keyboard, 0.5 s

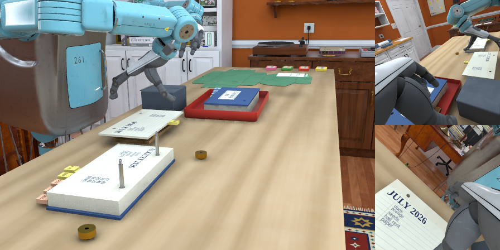R -123 223 1011, 0 100 0, -95 0 32, 96, tips 15 -36 106, 21 130 107, 4 130 108. L -5 135 1383, -32 86 -39, -51 19 84, 42, tips 15 -8 124, 15 -86 125, 6 -44 74. Base. Camera 309, -1 27 96, 100 2 0

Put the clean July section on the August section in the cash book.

R> a1 f29 w3 L> x1
